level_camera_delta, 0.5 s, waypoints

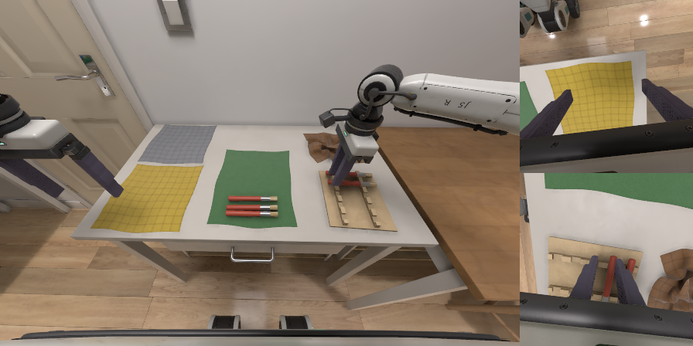R 225 391 338, 0 100 0, 6 0 100, 32. L -393 317 232, 0 100 0, -100 0 0, 128. Base. Head 0 48. Camera 1259, 0 74 67, 100 0 0

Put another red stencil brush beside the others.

R565515510500501499500 L499500501500500500500 B500500500
